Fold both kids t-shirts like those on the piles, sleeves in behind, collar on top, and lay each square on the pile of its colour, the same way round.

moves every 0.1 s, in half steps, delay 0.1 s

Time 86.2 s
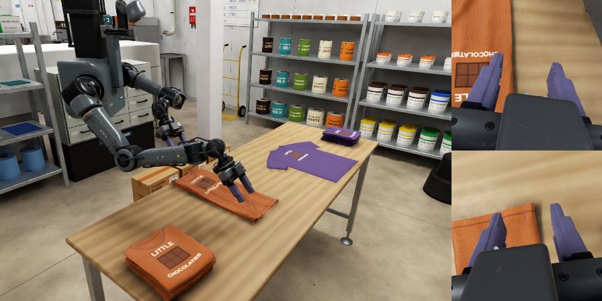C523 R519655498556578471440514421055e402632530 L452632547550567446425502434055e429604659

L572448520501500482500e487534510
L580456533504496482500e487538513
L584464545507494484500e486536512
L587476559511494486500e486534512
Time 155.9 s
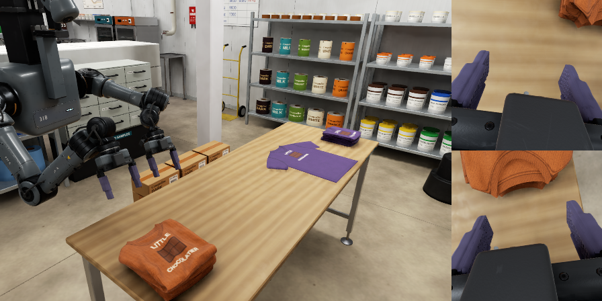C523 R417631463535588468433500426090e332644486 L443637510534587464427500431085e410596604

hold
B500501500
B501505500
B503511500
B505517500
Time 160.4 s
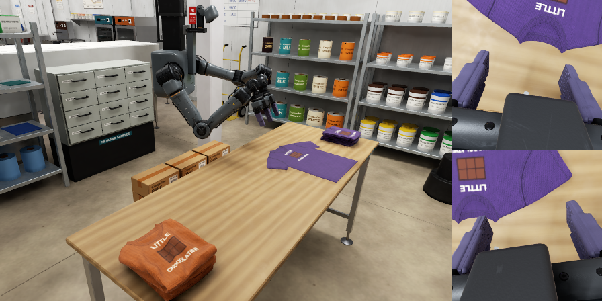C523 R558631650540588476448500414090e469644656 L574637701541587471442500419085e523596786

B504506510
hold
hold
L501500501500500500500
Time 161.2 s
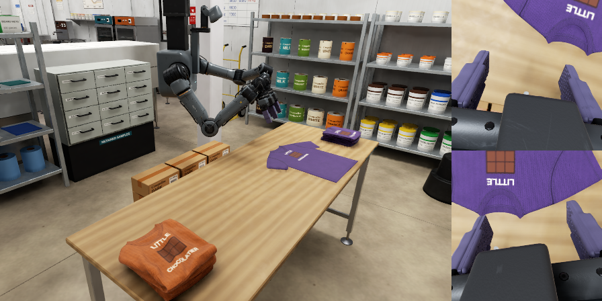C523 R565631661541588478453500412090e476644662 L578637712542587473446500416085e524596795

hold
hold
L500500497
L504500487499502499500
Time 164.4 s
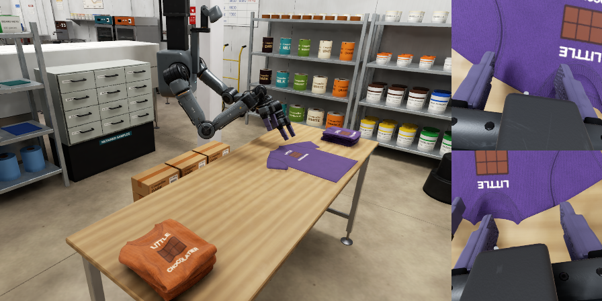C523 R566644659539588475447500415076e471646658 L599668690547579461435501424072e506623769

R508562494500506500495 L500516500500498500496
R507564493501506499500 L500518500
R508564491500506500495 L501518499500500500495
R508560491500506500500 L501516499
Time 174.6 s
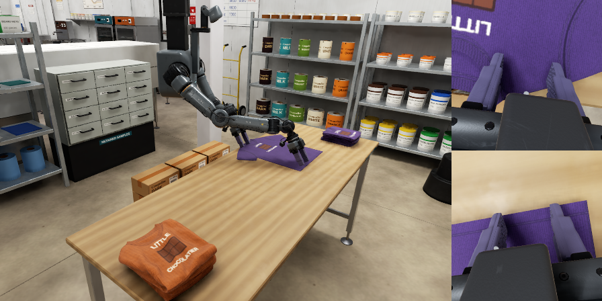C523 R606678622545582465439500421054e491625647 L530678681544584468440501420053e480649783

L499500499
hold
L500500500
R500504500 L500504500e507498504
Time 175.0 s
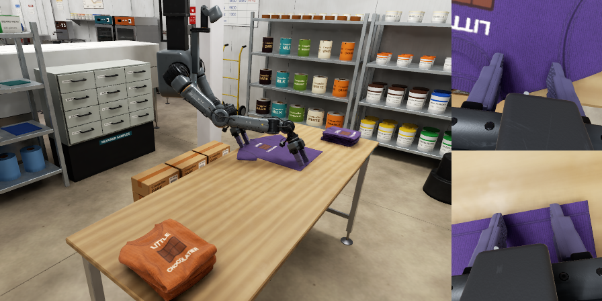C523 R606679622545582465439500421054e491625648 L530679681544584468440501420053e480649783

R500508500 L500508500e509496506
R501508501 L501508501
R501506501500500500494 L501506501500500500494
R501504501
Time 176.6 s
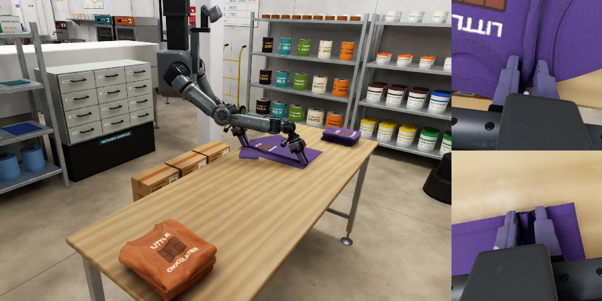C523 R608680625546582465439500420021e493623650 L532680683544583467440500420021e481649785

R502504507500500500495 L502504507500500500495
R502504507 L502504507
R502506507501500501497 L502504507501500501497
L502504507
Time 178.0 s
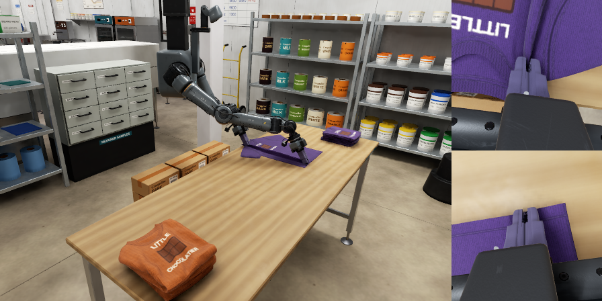C523 R610680627546582465440500420004e495622652 L533680685544583467440500420004e478651786

L499504501e476510490
Le477510489
Le476508488
Le477506486
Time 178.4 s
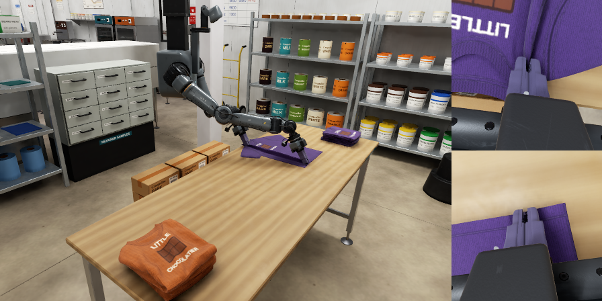C523 R610680627546582465440500420004e495622652 L533680685544584467440500420004e472653784

Le480504483
R499498501 L500498503
R500490503 L500490506
R506480506 L504480507
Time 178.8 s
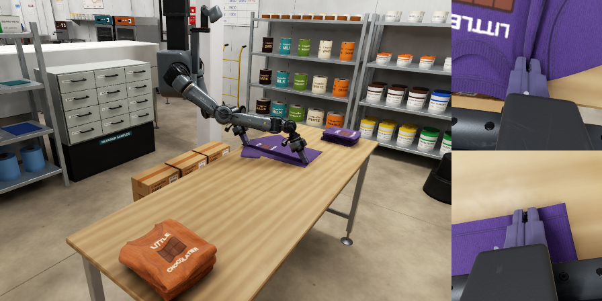C523 R610680627546582465440500420004e495622652 L533680686544584467440500420004e468654781

R509474506 L507476507
R507474507499500499500 L507472507
R507474510497500497500 L509470511500500497500
R510474513497500497500 L510468518499500496500
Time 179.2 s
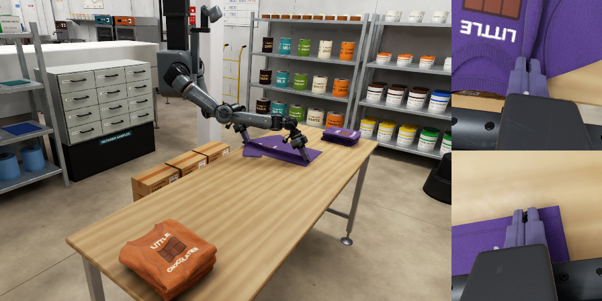C523 R611675629546582465440500420004e496621652 L535675687544584467440500420004e469654781

R514472517497500497500 L516466524497500497500
R516470521497500497500 L522462527497500497500
R517470522497500497500 L523460528499500496500
R519470524499500496500 L523458534499500496500
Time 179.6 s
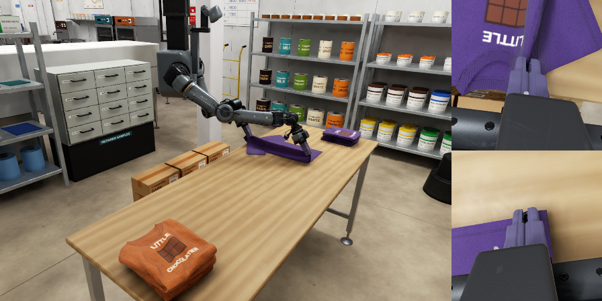C523 R614668632548580463440500420004e497620653 L538667692546582466440500420004e469654783

R520468525499500496500 L527456538497500497500
R519468527497500497500 L527456538497500497500
R520468528497500497500 L527456538499500496500
R523470528497500497500 L530456538499500496500
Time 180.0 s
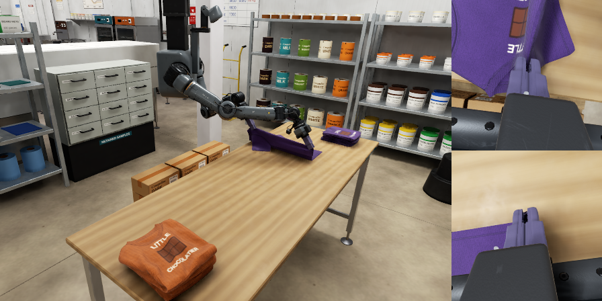C523 R618661638550578462440500420004e500616656 L544657700548580464440500420004e468655783

R522470527497500497500 L530458538
R520472525499500496500 L526460536497500497500
R519474524499500496500 L525462535
R516476524497500497500 L523466534499500496500
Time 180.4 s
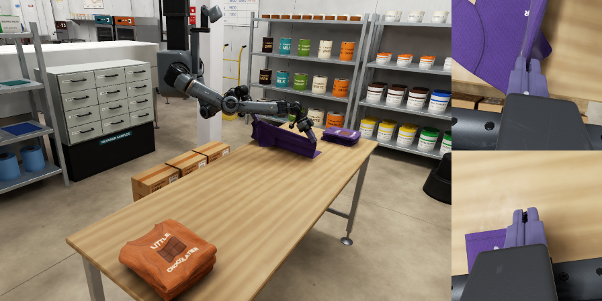C523 R623655644552576461440500420004e504610660 L551647708550578462440500420004e467654780

R516476521497500497500 L523466531499500496500
R514478517497500497500 L519470527497498497500e508496491
R512484514497500497500 L516474521497498497500e508496494
R509490508 L510484513e506496497
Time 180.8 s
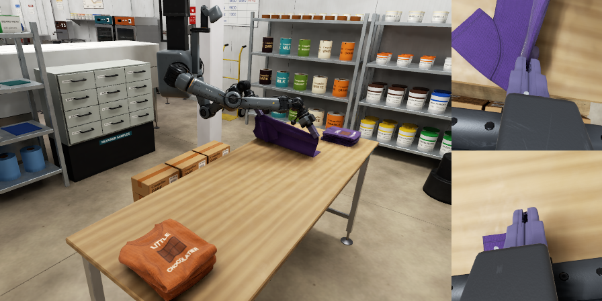C523 R627649649554574460440500420004e507605665 L555640715552576461440500420004e467654776

R503496503499500499500 Le503498500
hold
L499500501
hold
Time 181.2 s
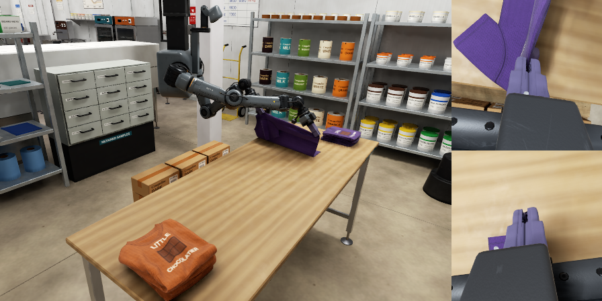C523 R628648650554573459440500420004e508604666 L557638717553576461440500420004e468653776

hold
hold
hold
hold
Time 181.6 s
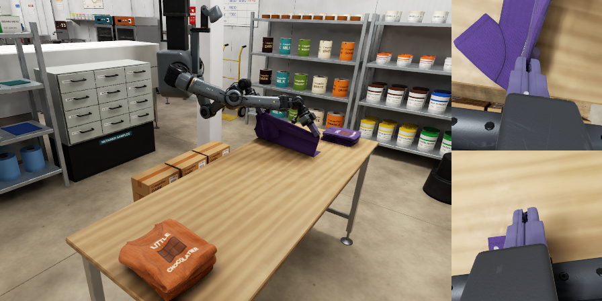C523 R628648650554573459440500420004e507604666 L557638717553576461440500420004e468653776

hold
hold
hold
hold
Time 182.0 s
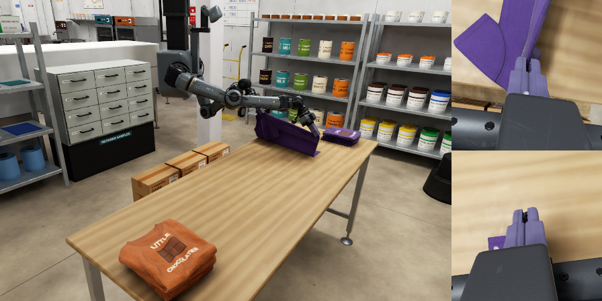C523 R628648650554573459440500420004e507604666 L557638717553576461440500420004e468653776

hold
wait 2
R496504493501500499500 L494502492501500499500
R491508483503500497500 L490506485503500497500
R487512476503500497500 L486510483504500496500
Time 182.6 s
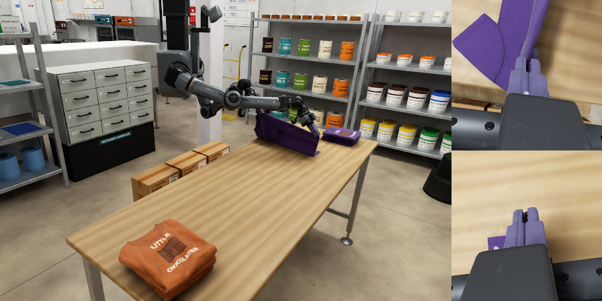C523 R627649649555573459440501420004e507605665 L556638716553575462440501420004e468653776

R487510479503500497500 L483510480
R488512480506500497500 L486512480504500499500
R490514482507500498500 L486514480504500501500
R491514483507500498500e490514479 L486518480504500501500
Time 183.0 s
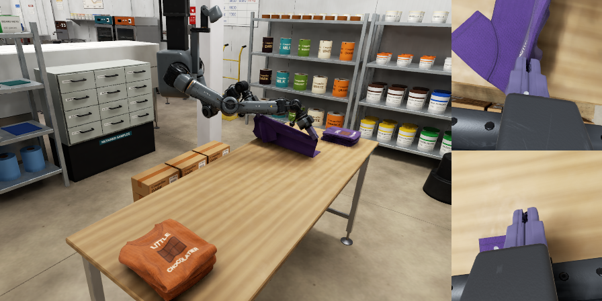C523 R624651644556574462440505420004e503612660 L553641711555576464441505420004e471653782

R491514483507500498500e488514480 L484522479504500501500
R491516483506500500500 L483524480504500501500
R490520485506500500500 L483526480504500501500
R491518486506500497500 L484528479504500501500
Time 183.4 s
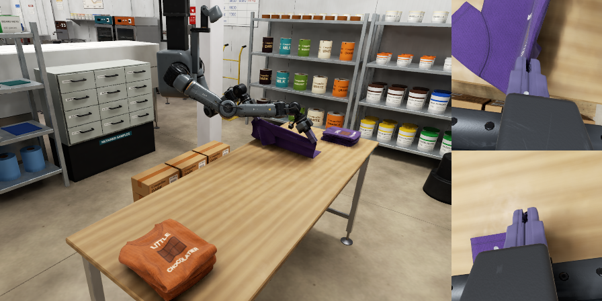C523 R622655641556575466440509421004e501615656 L549646707554577467441507420004e474653786

R490520485506498497500 L483530478504500501500
R491520483507498498500 L483530478506500500500
R493522485506500500500 L484532479
R493520487506500500500 L484532479504500501500
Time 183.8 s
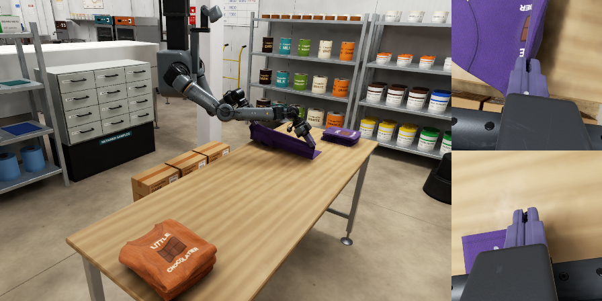C523 R620659637558576470440514421004e498619654 L546653702554578470441510420004e477651788

R490522487507500498500 L483534480504500501500
R490524485507500498500 L484534479504500501500
R491522486507500498500 L484532479504500501500
R493522487507498498500 L484530479504500501500
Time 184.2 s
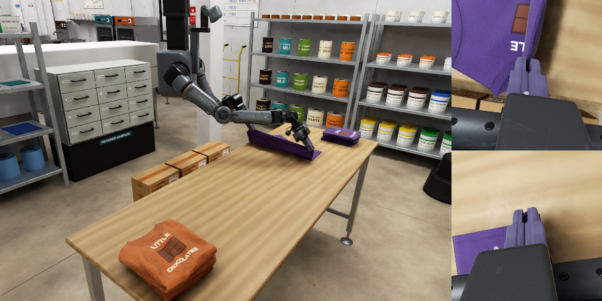C523 R617664634558577474441518422004e495622652 L542661697553580472441512420004e479651789

R493520487506498500500 L484532479504500501500
R491518486506500500500 L483530478504500501500
R491520486507500498500 L483528480504500501500
R491518486507500498500 L484524482506500500500
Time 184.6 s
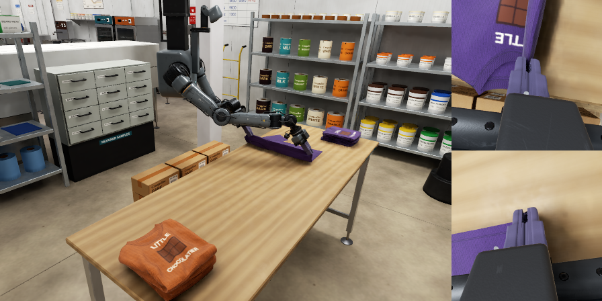C523 R616669631559578478441522422004e494624651 L538668692553581475441514420004e481649788

R490516485507500498500 L486522480506500500500
R490514485507500498500 L486520480504500501500
R490514485506500500500 L486516480504500501500
R488514483504500499500 L486514483
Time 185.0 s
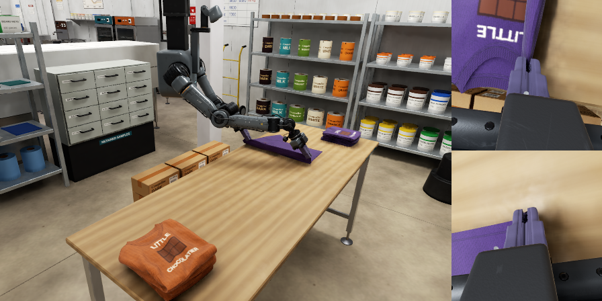C523 R613672628559579482442527423004e491626650 L535672688553582478441517421004e483648785

R488512483503500497500 L487512485503500500500
R487512482504500496500 L484512482
R487510482 L486510480501500499500
R487510482503500497500 L487510482503500497500
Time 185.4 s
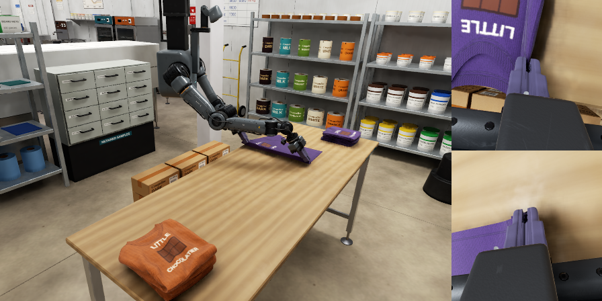C523 R610675624561578485442530424004e488629648 L532675684553582480441518421004e484647782

R488510483504500496500 L490508485
R490508485 L490506487503500500500
R490506487504500499500 L489506489
L494504494501500499500
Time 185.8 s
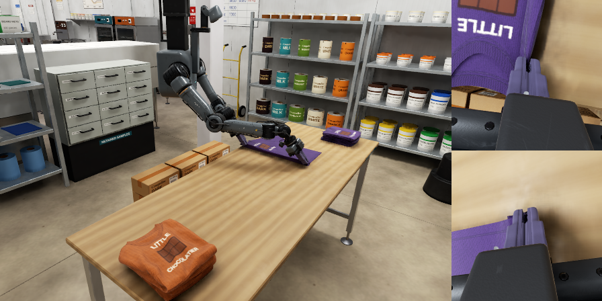C523 R608677621562577487443533425004e486631647 L529677681554582481441520422004e486645779

R500500497 L499500499
hold
hold
hold
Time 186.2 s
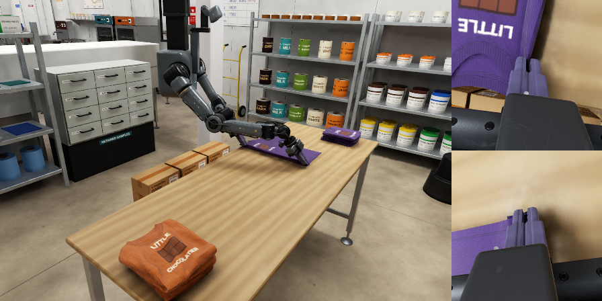C523 R607677620563577488443534425004e485632647 L529677680555582481442521422004e486645778

hold
hold
L499500499
hold
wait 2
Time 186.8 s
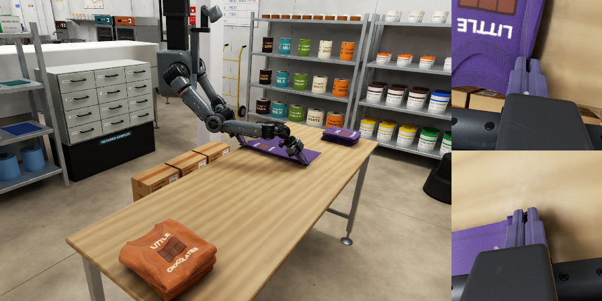C523 R607677620562577487443534425004e485632647 L529677680555582481442521422004e486645778

R500500500500500500510 L499500501500500500510
hold
hold
L500500500
hold
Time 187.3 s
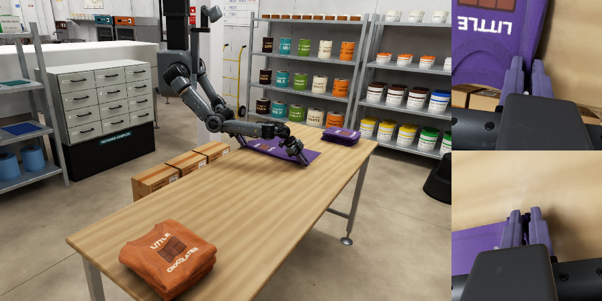C523 R607677620562577487443534425015e485632647 L529677680555582481442521422014e486645778

hold
R500500500500500500507 L499500499499500501507
R496502499 L497500494496502501500
R491502494500500500507 L494500492493502502507
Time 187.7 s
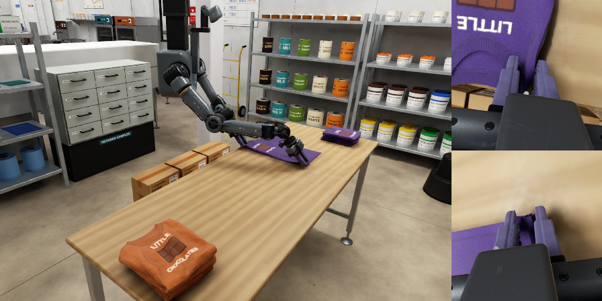C523 R607677620563577487443534425021e485632647 L529677680554582480441520422021e486645778

R489500492 L491500492494500503500
R490498490 L491500489494500503500
R489498489499500501500 L493498487492500503500
R489496489499500501505 L493494487492500503505
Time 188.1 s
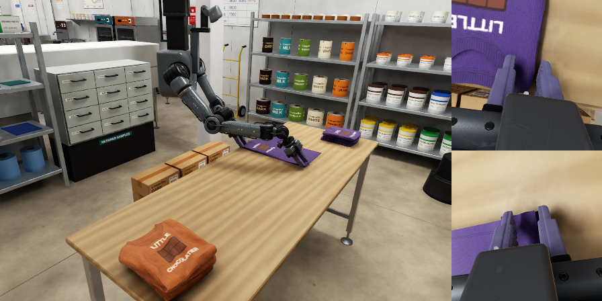C523 R605677618562577487443534425028e483633646 L527677677552582476440515421028e483646778

R489494489499500501500 L490492487493500504500
R490490487496500501500 L490490487492500506500
R491486489 L493488490490500504500
R491482494496500504507 L497484497492500503507
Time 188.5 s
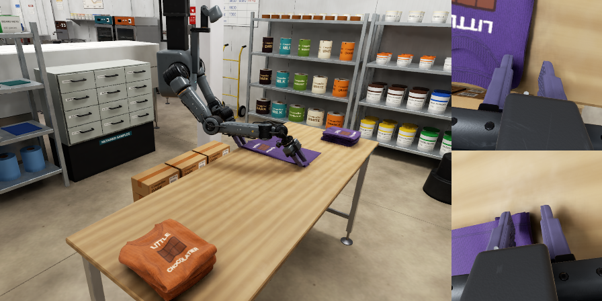C523 R602675616562577486443532424033e481634645 L525675675549582471440507420033e480648777

R491472497494500506500 L500476503
R493460499492500506505 L504468507497500503505
R492450500490500507500 L507460510497500503500
R487450504490500507505 L506460514497500503505
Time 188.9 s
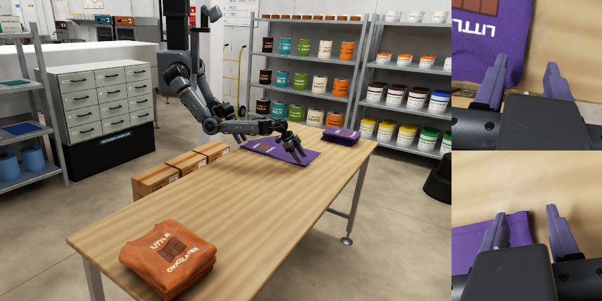C523 R600668615558579481441525423045e481634644 L525669676548582467440503420045e478649777

R487458507490500507500 L509464517496500501500
R486470512493498507500 L512472520497498503500
R485478516494492506500 L516478524500492503500
R482486522496488504500 L520484531500488503500
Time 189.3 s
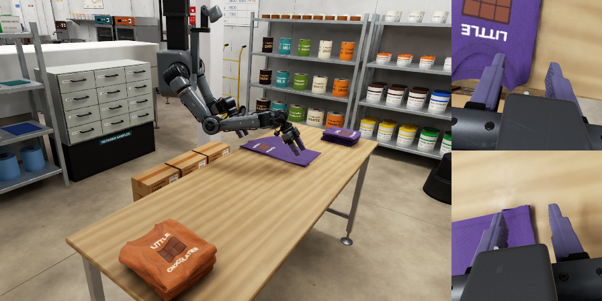C523 R597659617555581477442517421050e481634643 L527662679546582466441500419050e477650778

R479488527499488504500 L526486539501488501500
R478490537499488504500 L531486549501488501500
R475490543497488503500 L539486557500488503500
R473490549497488503500 L543490564501488504500
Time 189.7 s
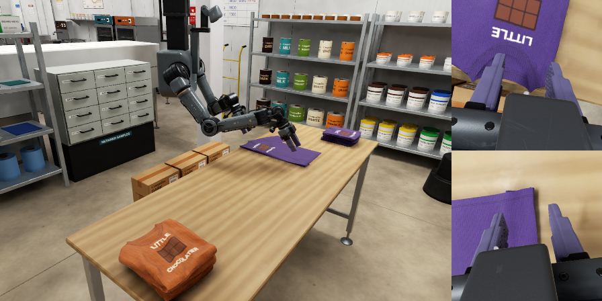C523 R593656624554582481449514415050e479637646 L534658689548583471449500414050e480649781

R470492551497490506500 L546490567503488503500
R470492554497490506500 L552488573501488501500
R468492559499488504500 L555488578501490501500
R464492563499488504503 L555492581501488501503
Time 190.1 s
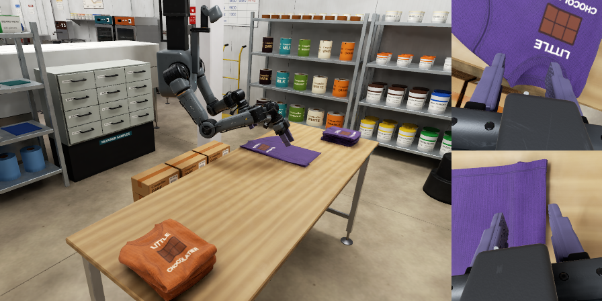C523 R586654636553583483456510411050e476642653 L545656705548584476457499410050e479651787

R464494566499488504500 L558492584501488501500
R467494566497488503500 L559490585501488501500
R467494566496488504500 L561490584500488503500
R464496566497488506500 L561492584500488503500
